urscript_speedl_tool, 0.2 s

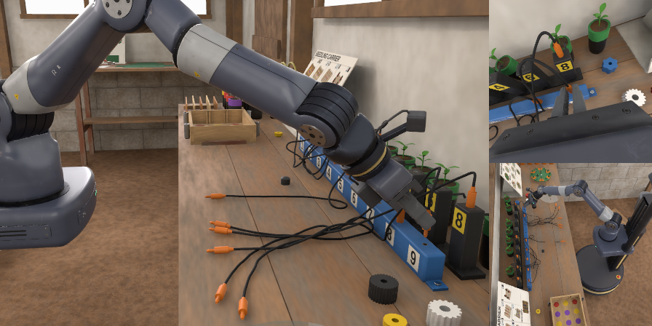R 265 281 633, 70 71 9, 13 0 -99, 11. Base. Camera 373, 0 30 96, 100 0 0

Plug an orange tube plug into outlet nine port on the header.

speedl(in_tool([-0.002, 0.000, 0.008, 0.01, 0.02, 0.00]), a=5)
rq_move(254)
set_base([0.000, 0.000, 0.00])
